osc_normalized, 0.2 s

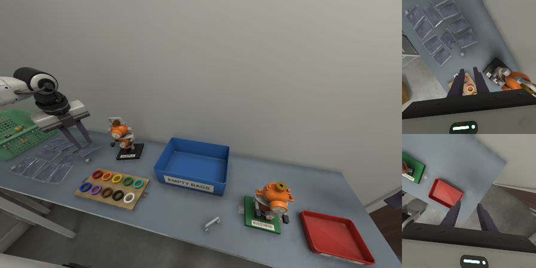R 420 -451 178, 0 1 -100, 40 -92 -1, 51. L 431 579 150, 7 17 -98, 92 -40 0, 27. Base. Head 13 40. Camera 152 19 529, 75 17 -64, 23 -97 0

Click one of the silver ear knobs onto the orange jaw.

[0.002, 0.001, -0.001, 0.000, 0.000, 0.000, 0.21, 0.006, 0.175, -0.113, 0.036, -0.013, 0.391, 0.57, 0.000, 0.000, 0.000, 0.000, 0.000]
